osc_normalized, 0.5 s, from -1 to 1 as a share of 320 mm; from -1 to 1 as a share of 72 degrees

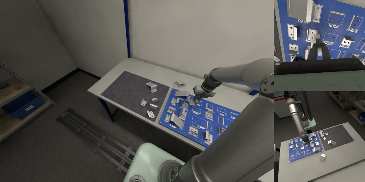R 526 -12 124, -1 0 -100, 27 -96 -1, 15. Base. Camera 0 186 660, 56 30 -77, 47 -88 0

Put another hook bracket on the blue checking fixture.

[0.196, -0.109, -0.029, -0.003, -0.002, 0.661, 0.87, 0.000, 0.000, 0.000]
